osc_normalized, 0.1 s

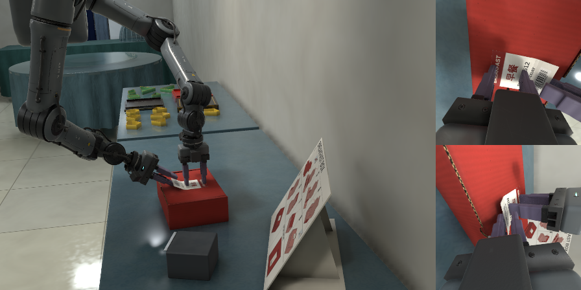R 297 8 891, 85 0 -53, 53 0 85, 14. L 374 7 877, 0 0 -100, -100 0 0, 47. Base. Camera 107 -1515 1479, 21 93 -30, 97 -24 -4

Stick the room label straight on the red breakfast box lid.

[-0.053, -0.007, 0.009, 0.000, 0.000, 0.000, 0.70, 0.001, 0.000, 0.031, 0.000, 0.000, 0.000, -0.01, 0.000, 0.000, 0.000]
